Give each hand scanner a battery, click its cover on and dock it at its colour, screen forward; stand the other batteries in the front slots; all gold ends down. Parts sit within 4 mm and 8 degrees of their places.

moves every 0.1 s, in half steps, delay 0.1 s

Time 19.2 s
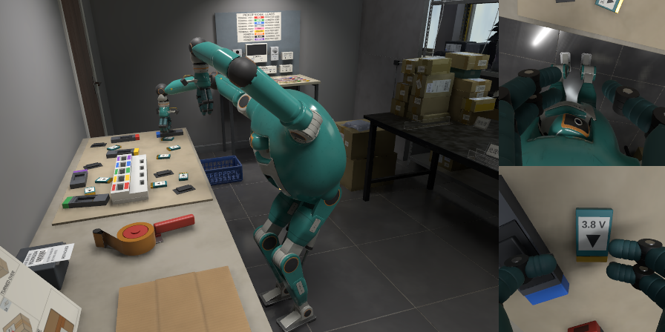C522 R381646740500600500484500401044t500469630i512530631m488529631e455576738 L454582599500600500458500591038t500528645i512473646m488473646e494539538

R501502494
R500500500500502500500
hold
hold
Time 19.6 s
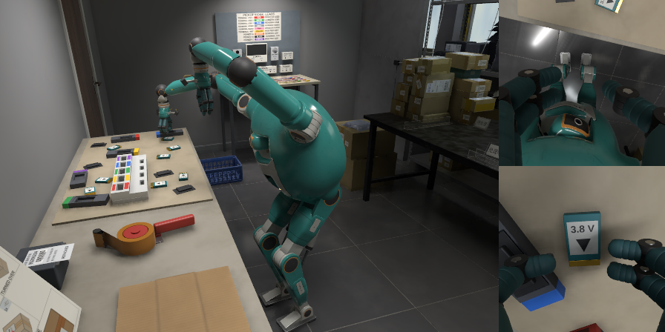C522 R381646740500600500483500401044t500469630i512530631m488530631e455576738 L454582599500600500458500591038t500528645i512473646m488473646e494539538

R498510498
R496520496
R498530498
R500534500
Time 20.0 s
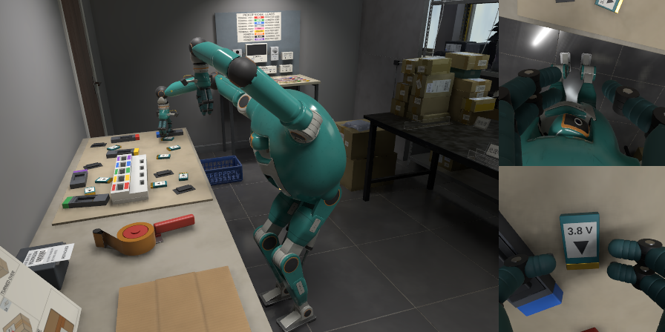C522 R381650739500600500483500401044t500469630i512530631m488530631e454577738 L454582599500600500458500591038t500528645i512473646m488473646e494539538

R500530500
R500524500t500505500i500496500m500496500
R500514500t500506500i500495500m500495500
R500506500i500495500m500495500
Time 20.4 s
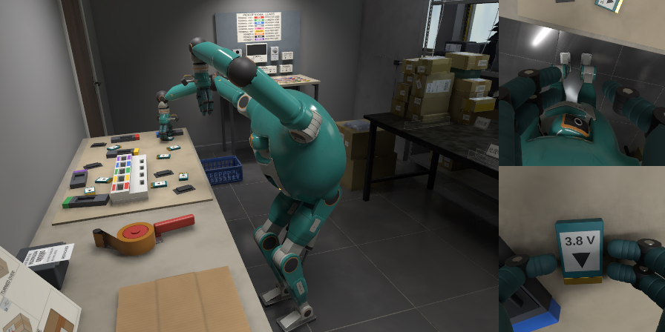C522 R381655739500600500483500401038t500472630i512527631m488527631e453579738 L454582599500600500458500591038t500528645i512473646m488473646e494539538

Rt500503500i500495500m500495500
Rt500498500i500495500m500495500
Rt500499499i500499499m500499499
Rt500501498i500499499m500499499
Rt500503498
Rt500504499i500497499m500497499
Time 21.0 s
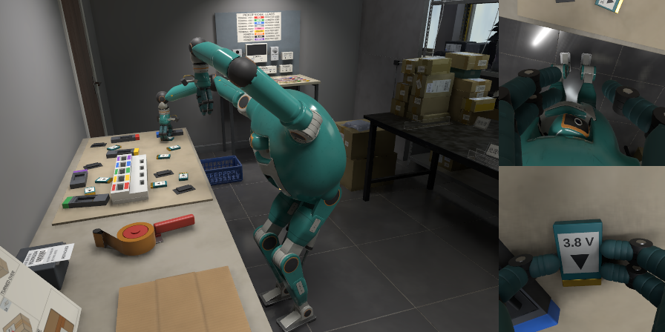C522 R381655739500600500483500401033t500473629i512524630m488524630e453579738 L454582599500600500458500591038t500528645i512473646m488473646e494539538

R500498498
R498492496500494500500
R495482491500484500500m500497499
R488468481500466500500t500504498i500496499m500496499
R481456468500444500500t500505498
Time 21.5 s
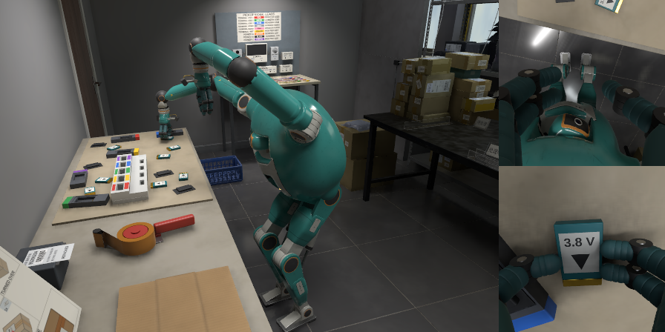C522 R380652738500600500492500400033t500473629i512523630m488523630e453579737 L454582599500600500458500591038t500528645i512473646m488473646e494539538

R475450455500422500500
R469448448500408500500
R468452444502402500500t500506498i500495499m500495499
R466456442502400500500
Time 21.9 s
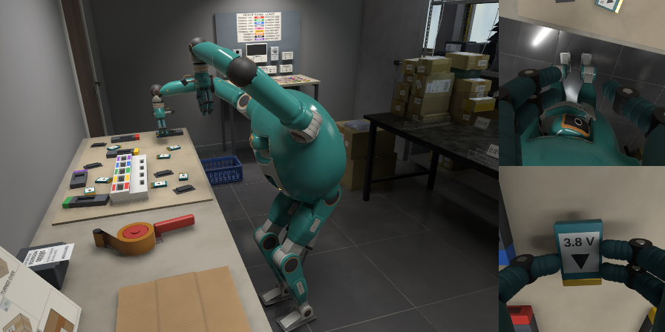C522 R375642728500600500549499413032t500473630i512523630m488523630e448582734 L454582599500600500458500591038t500528645i512473646m488473646e494539538

R465464438502400500500
R463476436500400500500e458518459
R463488434500400500500e455516455
R461494429502400500500e459514451
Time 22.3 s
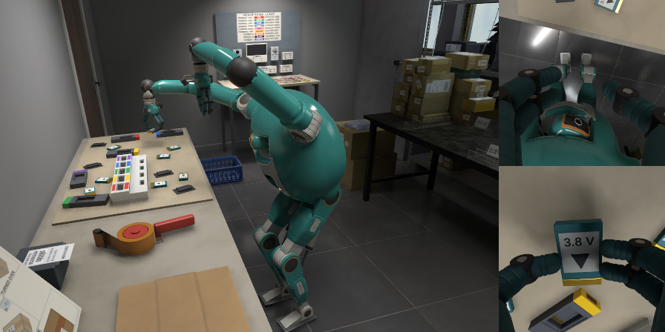C522 R366635713500600499598499479032t500474630i512523631m488523631e438586726 L454581599500600500458500591038t500528645i512473646m488473646e494539538

R461502429502400502500e459518449
R461506431500400502500e460518445
R463512436502408500500
R468512442502416500500
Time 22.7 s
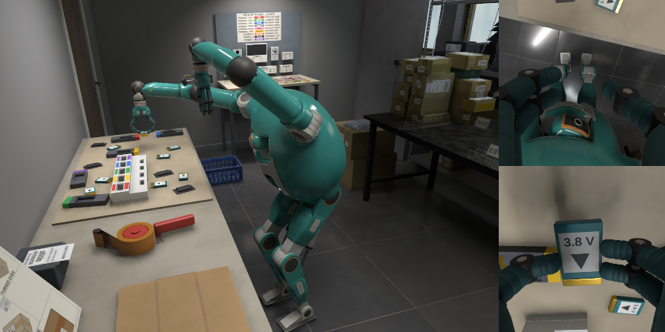C522 R357636698500600500587500549032t500474630i512523631m488523631e429590714 L454582599500600500458500591038t500528645i512473646m488473646e494539538

R477510457502438500500
R485508474500460502500
R493504489500480502500
hold
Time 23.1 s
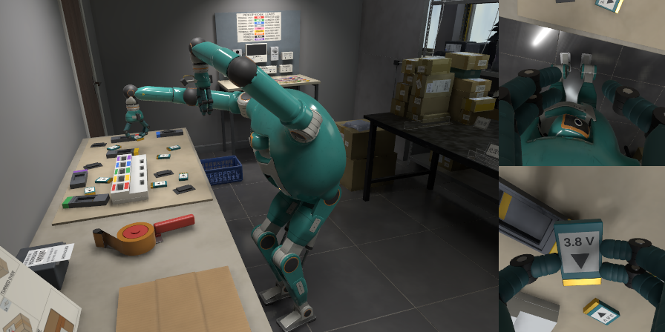C522 R354638692500600500566500575032t500474630i512523631m488523631e426591707 L454582599500600500458500591038t500528645i512473646m488473646e494539538

R500500500
R500500500
B500500501
B501498509
B502494523
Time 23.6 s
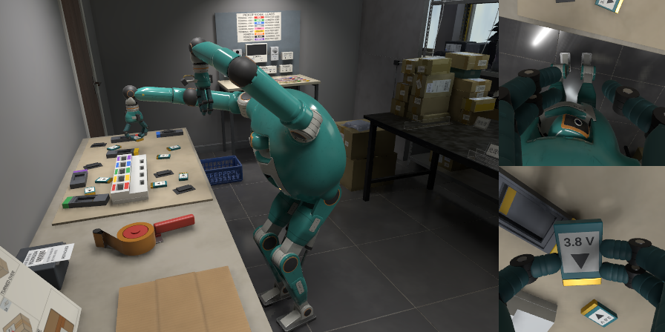C522 R353638690500600500565500576032t500474630i512523631m488523631e425591706 L455582598500600500457500590038t500528645i512473646m488473646e495539537

B503489539
B505486553
B506483563
B506482569
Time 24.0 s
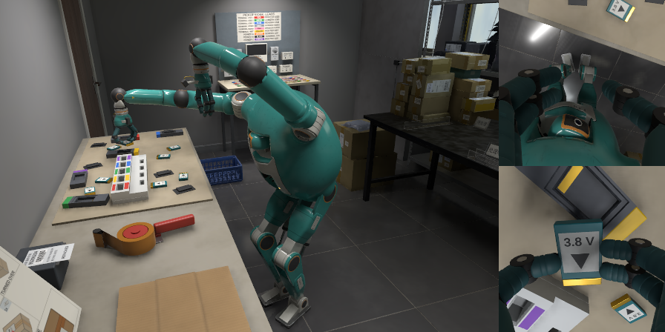C522 R340638661500600500551500586032t500474630i512523631m488523631e410591692 L456582588500600500442500582038t500528645i512473646m488473646e505539535

B506482569
B506483565
B505485556
B504489544
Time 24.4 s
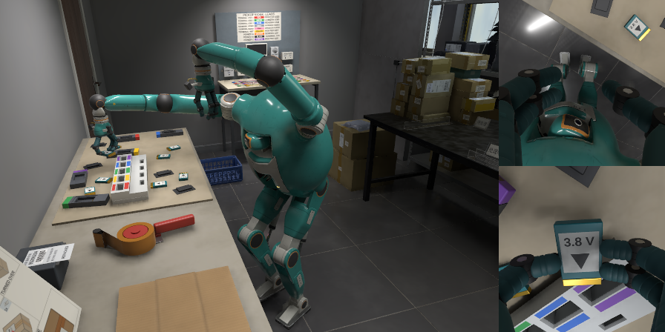C522 R332638632500600500536500593032t500474630i512523631m488523631e395591671 L459582579500600500429500571038t500528645i512473646m488473646e518539535

B503493529
B501497514
B500497510
B499494520
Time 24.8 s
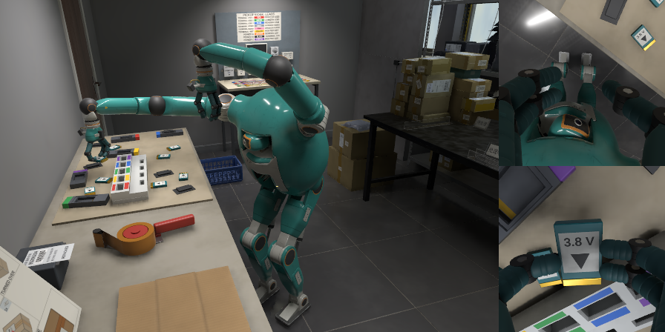C522 R331638619500600500529500596032t500474630i512523631m488523631e391591663 L461582575500600500425500566038t500528645i512473646m488473646e522539536

B499490537
B499485552
B499482562
B499480568
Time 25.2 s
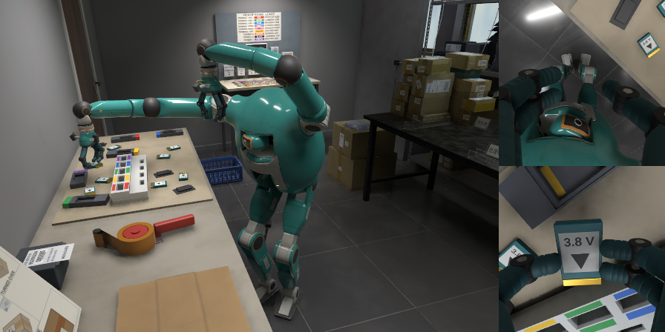C522 R332638592500600500514500599032t500474630i512523631m488523631e385591648 L467582570500600500415500553038t500528645i512473646m488473646e533539540

B498480570
B498481566
B499484558
B499487547
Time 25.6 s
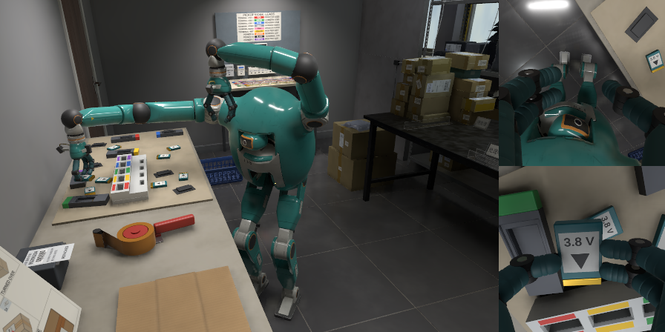C522 R338638564500600500497500600032t500474630i512523631m488523631e380591625 L475582565500600500407500538038t500528645i512473646m488473646e546539548

B499491533
B500496516
hold
hold
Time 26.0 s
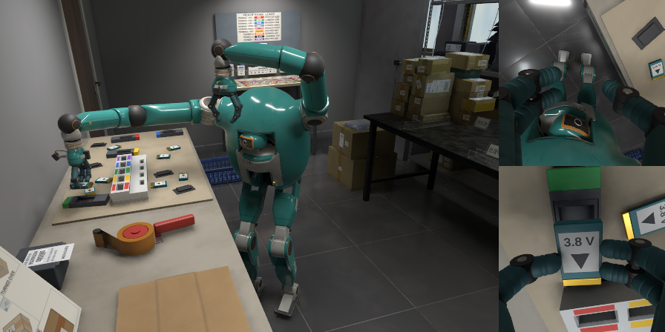C522 R341638554500600500490500600032t500473630i512523631m488523631e379591617 L478582564500600500405500532038t500528645i512473646m488473646e550539551

hold
hold
R498506498
R498512496
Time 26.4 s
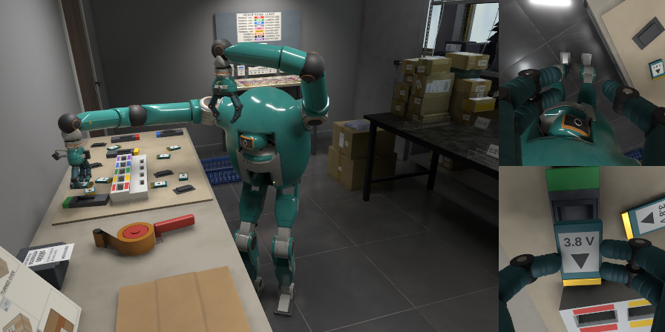C522 R341639554500600500491500600032t500473630i512523631m488523631e379591617 L478582564500600500405500532038t500528645i512473646m488473646e550539551

R499520494
R498526496
R498532498
R500534498
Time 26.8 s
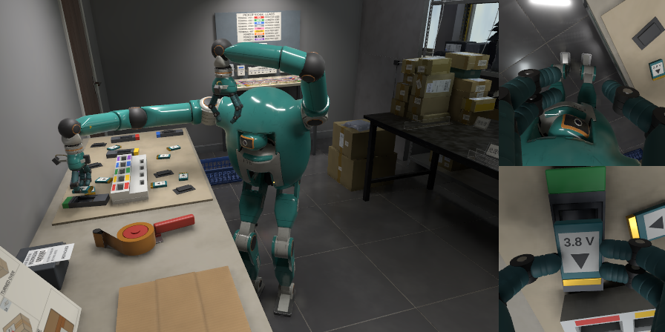C522 R340645553500600500490500600032t500473630i512523631m488523631e379593616 L478582564500600500405500532038t500528645i512473646m488473646e550539551

R500534498
R500530500
R500522500
R500514500t500504499i500496498m500496498
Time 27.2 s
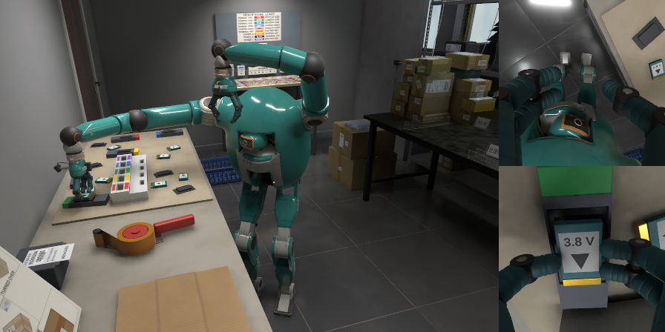C522 R340650553500600500491500600032t500473630i512523631m488523631e379596616 L478582564500600500405500532038t500528645i512473646m488473646e550539551

R500508500t500501499i500499499m500499499
R500504500t500499500i500501500m500501500
Rt500498499i500503500m500503500
Rt500496500i500504500m500504500
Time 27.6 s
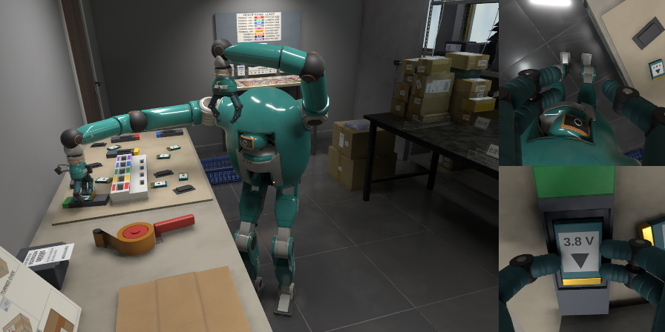C522 R341652553500600500491500600034t500473630i512523631m488523631e379597617 L478582564500600500405500532038t500528645i512473646m488473646e550539551

Rt500498500i500504500m500504500
Rt500499500
R500498502t500501500
R499490506
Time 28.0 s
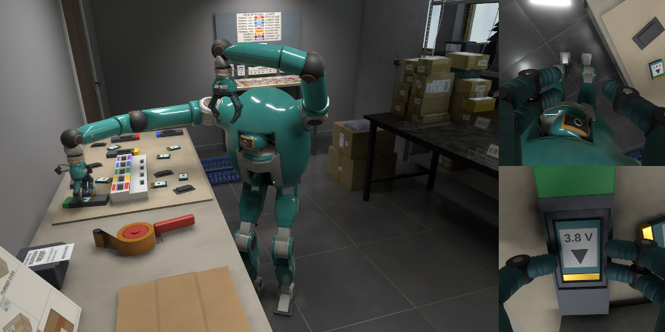C522 R341651553500600500491500600039t500471630i512527631m488527631e379597617 L478582564500600500405500532038t500528645i512473646m488473646e550539551

R500482514500502500500t500498500i500503500m500503500
R500470536500506498500t500498500
R499464562500508498500
R498468590500512500500
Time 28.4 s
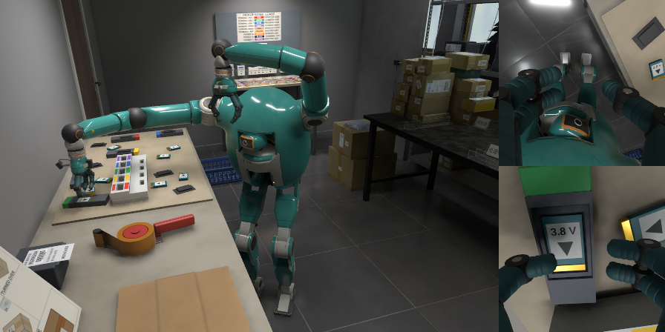C522 R340646561500600500494500600043t500469630i512530631m488530631e376593626 L478582563500600500405500532038t500528645i512473646m488473646e550539551

R498478608500514500500
R499490619500514498500
R501500621500514498500
R500508615500514498500
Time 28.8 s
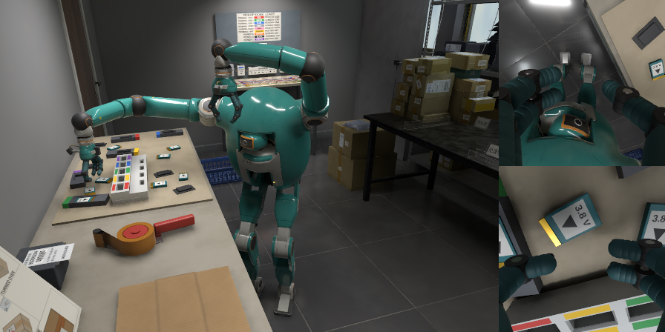C522 R341643588499600500506500600044t500469630i512530631m488530631e374582652 L478582564500600500405500532038t500528645i512473646m488473646e550539551

R499512599500512498500
R500512572500510498500
R499510544
R498506520
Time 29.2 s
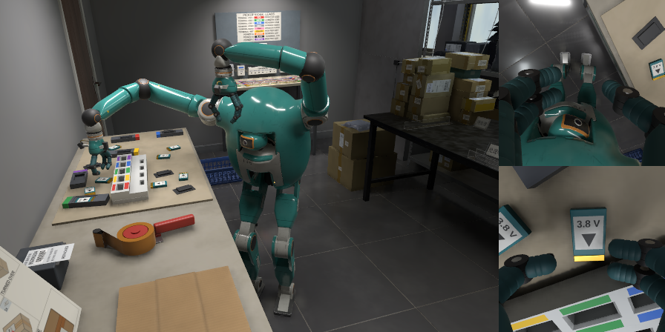C522 R341645602500600500512500599044t500469630i512530631m488530631e379570663 L478582564500600500405500532038t500528645i512473646m488473646e550539551

R499502506
hold
R500502500500502500500
hold
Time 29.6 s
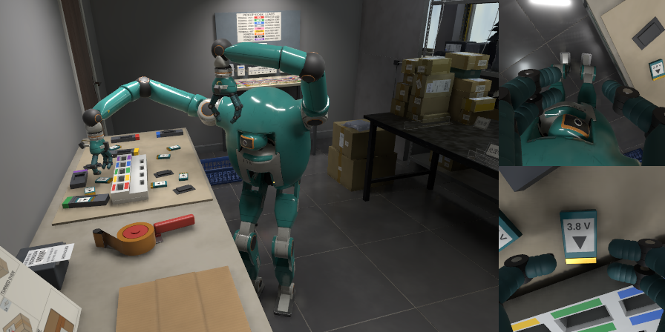C522 R341645602500600500512500599044t500469630i512530631m488530631e379569663 L478582564500600500405500532038t500528645i512473646m488473646e550539551

R500500500
R500500500
R498508498
R498520498
R498532498
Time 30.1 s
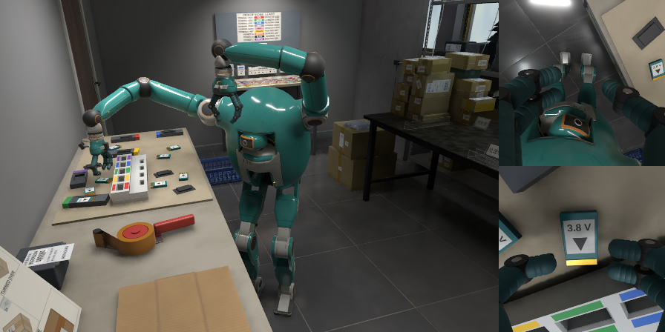C522 R340647602500600500513500599044t500469630i512530631m488530631e379570663 L478582564500600500405500532038t500528645i512473646m488473646e550539551

R498536498
R500532500
R500526500t500506500i500496500m500496500
R500514500t500507500i500495500m500495500
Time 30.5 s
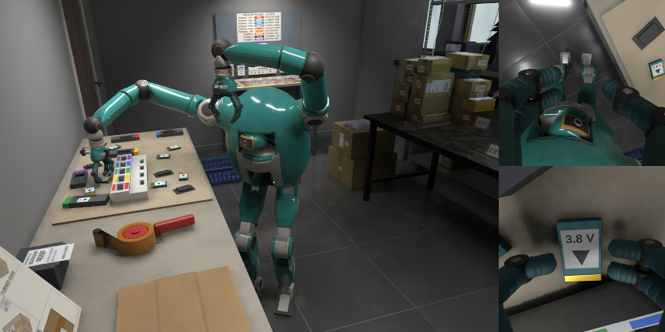C522 R340655602500600500512500599040t500472630i512528631m488528631e378573662 L478582564500600500405500532038t500528645i512473646m488473646e550539551

R500506500i500495500m500495500
Ri500495500m500495500
Rt500497500i500499500m500499500
Rt500499499i500499499m500498499
Rt500501499i500498499
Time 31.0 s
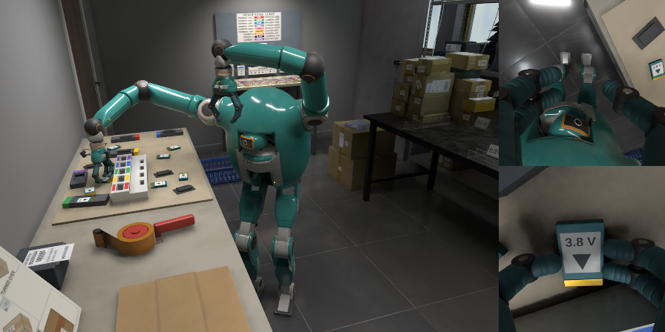C522 R340655602500600500513500599034t500473629i512525630m488525631e378573662 L478582564500600500405500532038t500528645i512473646m488473646e550539551

Rt500502499m500498499
Rt500503499i500497499m500497499
R500498500
R498490500500506500500
R492476501500516500500
R475460503500536500500t500504499i500497500m500497500
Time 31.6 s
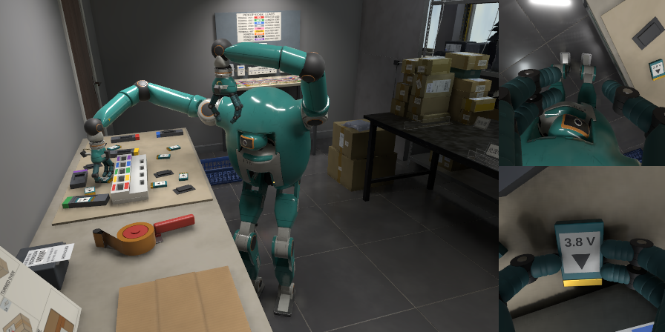C522 R340654602500600500516500599033t500474629i512524630m488524630e378572662 L478582564500600500405500532038t500528645i512473646m488473646e550539551

R455452507500558500500t500505498m500497499
R432460511500580500500i500496499m500496499
R414476515500594500500t500506497i500495498m500495498
R410494514500592500500
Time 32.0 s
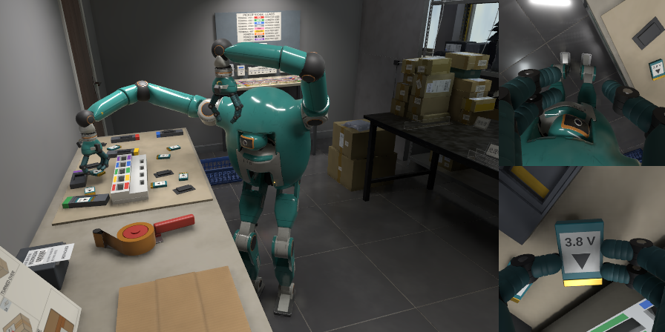C522 R326644604500600500567500574032t500474630i512524631m488524631e376577659 L478582564500600500405500532038t500528645i512473646m488473646e550539551

R416504513500584500500
R438508511500564500500
R463508506500540500500
R482504502502518502500
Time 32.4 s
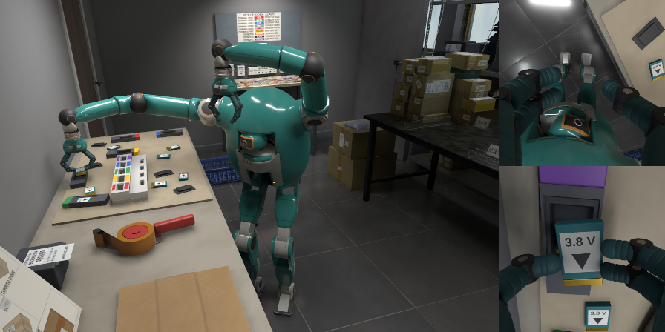C522 R313646607501600499594499534032t500474630i512524631m488524631e374587649 L478582564500600500405500532038t500528645i512473646m488473646e550539551

R494502501502506502500
hold
hold
R500504498
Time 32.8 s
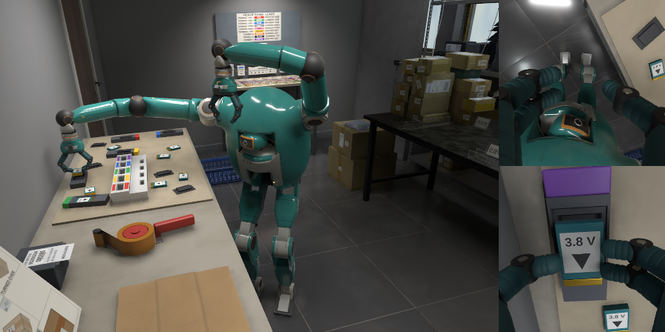C522 R312646607500600500595500531032t500474630i512524631m488524631e373587649 L478582564500600500405500532038t500528645i512473646m488473646e550539551

R500510498
R500516498e500496500 Le502500500
R500518500
R500516500
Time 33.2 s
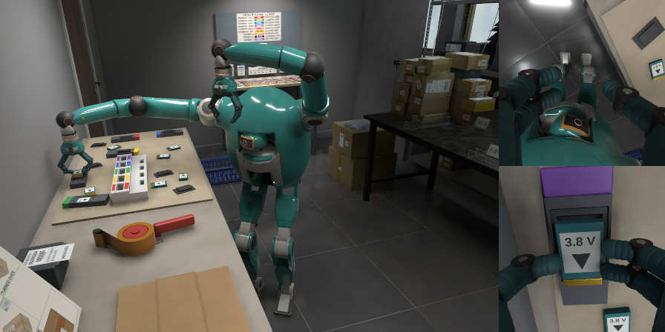C522 R312649607500600500595500532032t500474630i512524631m488524631e373587648 L478582564500600500405500532038t500528645i512473646m488473646e550539551

R500514500t500504498i500496499m500496499
R500508500t500502500i500499500m500499500
R500504500t500499500i500501500m500501500
Rt500498500i500502500m500502500
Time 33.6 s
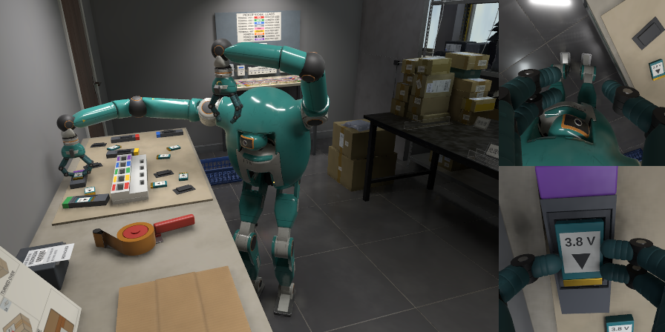C522 R312651607500600500595500532032t500474630i512524631m488524631e373588648 L478582564500600500405500532038t500528645i512473646m488473646e550539551

Rt500497500i500503500m500503500
Rt500498500i500503500
hold
hold
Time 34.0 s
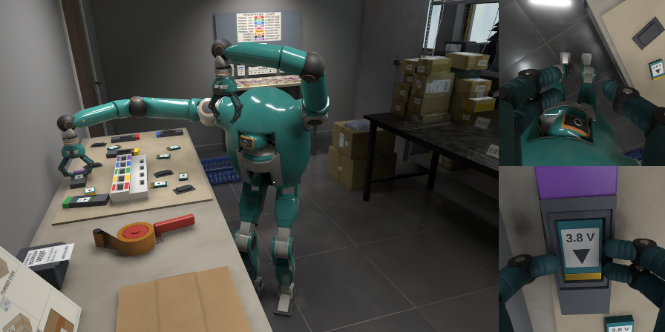C522 R312651607500600500595500532038t500472630i512527631m488527631e373588648 L478582564500600500405500532038t500528645i512473646m488473646e550539551

R502492504500504500500
R501486512500512500500m500501500
R499480532500530500500
R496476552500548500500
R496480574500570500500
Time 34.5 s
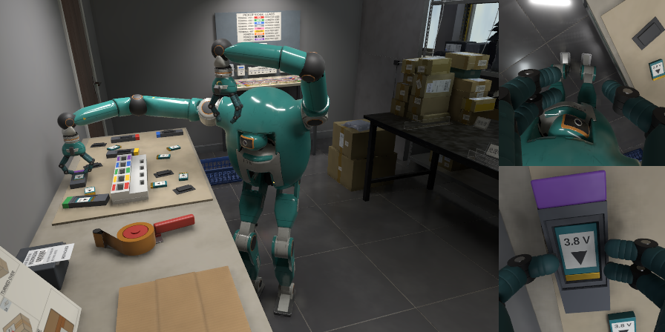C522 R312647613500600500599500511039t500472630i512527631m488527631e374584653 L478582564500600500405500532038t500528645i512473646m488473646e550539551

R498488590498584500500
R498496596498590498500
R496502596500592498500
R496508590500586498500
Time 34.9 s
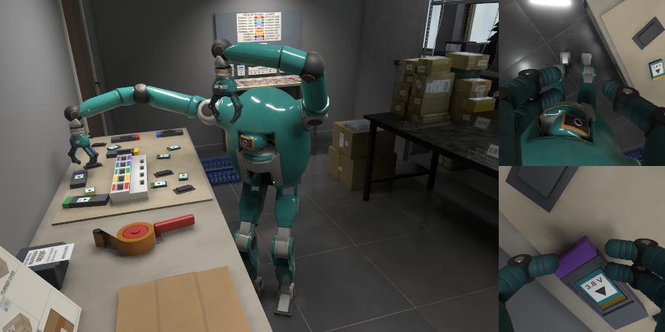C522 R311646633500600500585500448039t500472630i512527631m488527631e378573663 L478582564500600500405500532038t500528645i512473646m488473646e550539551

R497510578500576500500
R500510556500556500500
R500508536500534500500
R498504516500516500500
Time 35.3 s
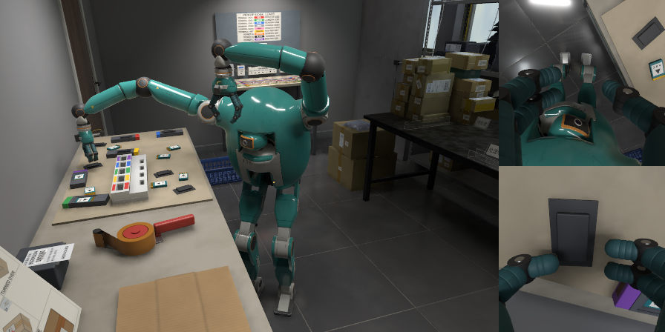C522 R311647645500600499558500418039t500472630i512527631m488527631e380569665 L478582564500600500405500532038t500528645i512473646m488473646e550539551

hold
R500500500
hold
R500502500
R500508498502498498500
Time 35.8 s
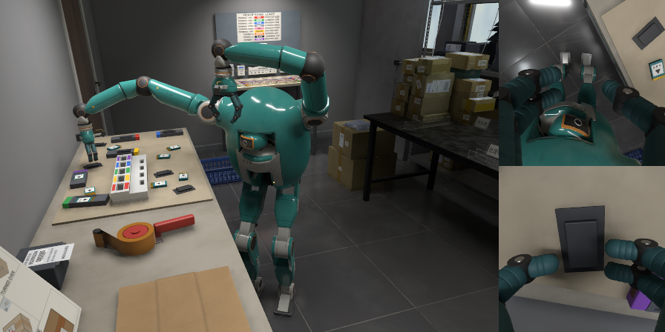C522 R311648646500600499554500416039t500472630i512527631m488527631e380569665 L478582564500600500405500532038t500528645i512473646m488473646e550539551

R498518498
R498528498
R500532498
R502528500
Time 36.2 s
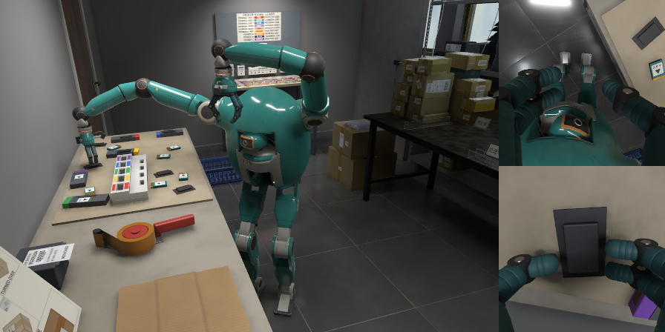C522 R310652646500600501555500416039t500472630i512527631m488527631e379572664 L478582564500600500405500532038t500528645i512473646m488473646e550539551

R502522500t500505500i500495500m500495500
R500512500
R500506500t500505500i500495500m500495500
Rt500498500i500495500m500495500
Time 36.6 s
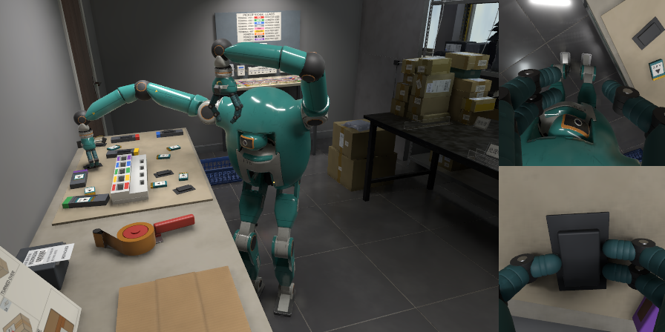C522 R311655646500600500555500416031t500475630i512523631m488524631e378573664 L478582564500600500405500532038t500528645i512473646m488473646e550539551

R500504500t500499500i500499500m500499500
Rt500501499i500498499m500499499
Rt500503498m500499499
R500502500500498500500t500504498i500497499m500498499
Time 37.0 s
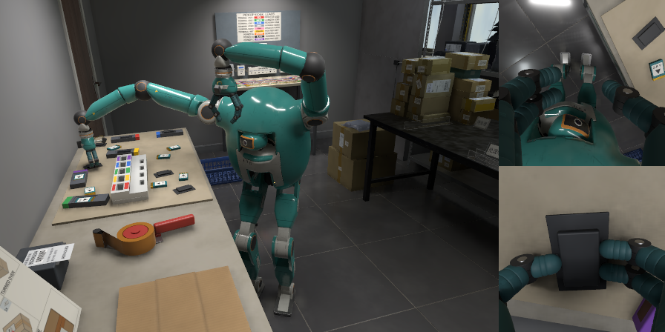C522 R311656645500600500555500416031t500474629i512522630m488523630e378573664 L478582564500600500405500532038t500528645i512473646m488473646e550539551

R500494498500496500500m500497500
R503482490500490500500t500503500
R510462465500470500500
R519448438500448500500
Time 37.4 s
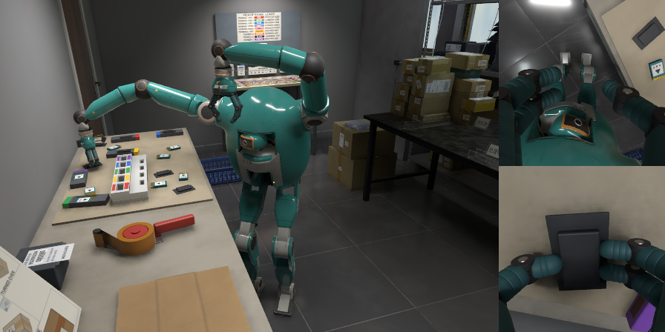C522 R312650640500600500568500426030t500474630i512522630m488522631e379571664 L478582564500600500405500532038t500528645i512473646m488473646e550539551

R528448411500424500500
R534456391500406500500
R538470377500398500500
R540484374498398500500
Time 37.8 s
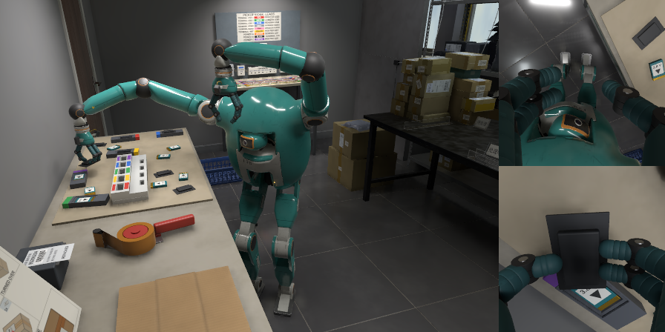C522 R318642620500600501597500477030t500474630i512522630m488522631e378572662 L478582564500600500405500532038t500528645i512473646m488473646e550539551

R540494370498396500500
R540498370500396500500e480560440
R540500370500398500500e484558422
R542498370498398502500
